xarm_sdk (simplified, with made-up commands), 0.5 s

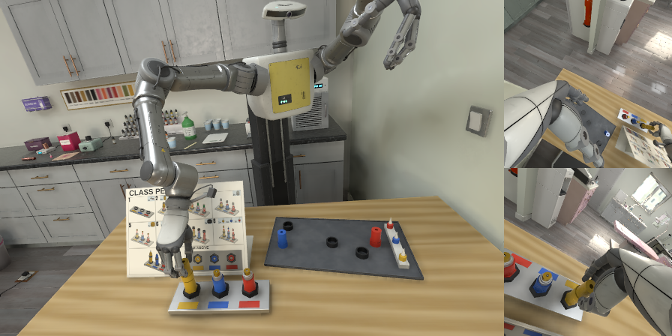R 552 -681 115, -1 0 -100, 76 -65 -1, 30, tips 15 28 134, 26 74 135, 7 74 135, -11 44 71. L 693 -204 586, -43 -54 -73, -79 -17 59, 104, tips 9 10 133, 25 -112 135, 6 -113 135, -11 -113 131. Base. Camera 1109 -708 593, -83 38 -40, 46 88 -12
right.set_servo_cartesian([551.7, -681.5, 114.9, -179.5, 0.4, 49.6])
right.set_gripper_position(243)
right.move_thumb(14.8, 27.8, 134.0)
right.move_index(25.6, 73.6, 135.4)
right.move_middle(6.8, 73.6, 135.3)
right.move_ring(-10.8, 43.6, 71.2)
left.set_servo_cartesian([692.7, -204.2, 586.1, 141.2, -20.7, -62.1])
left.set_gripper_position(850)
left.move_thumb(8.8, 9.9, 133.1)
left.move_index(24.9, -112.5, 134.8)
left.move_middle(6.5, -112.5, 135.3)
left.move_ring(-11.4, -113.2, 131.3)
base.move(0.0, 0.0, 0.0)

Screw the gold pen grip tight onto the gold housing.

right.set_servo_cartesian([553.2, -683.6, 115.9, -180.0, 0.2, 56.6])
right.set_gripper_position(239)
right.move_thumb(14.7, 28.2, 133.9)
right.move_index(25.6, 72.7, 135.4)
right.move_middle(6.8, 72.7, 135.3)
right.move_ring(-10.8, 43.6, 71.3)
left.set_servo_cartesian([693.4, -203.9, 585.9, 141.2, -20.7, -62.1])
